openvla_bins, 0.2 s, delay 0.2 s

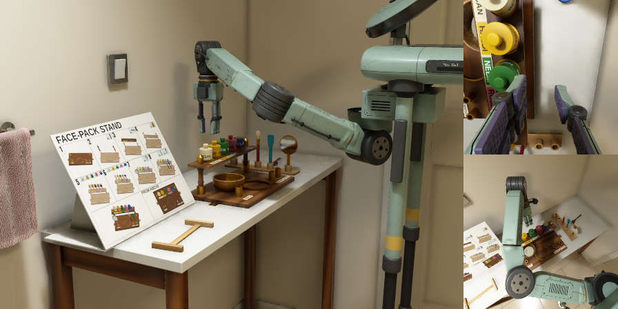R -75 -87 1916, 0 98 19, -88 -9 46, 34. Base. Camera 1324, 0 -98 -22

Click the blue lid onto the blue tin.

104 149 109 124 127 130 73 128 128 128
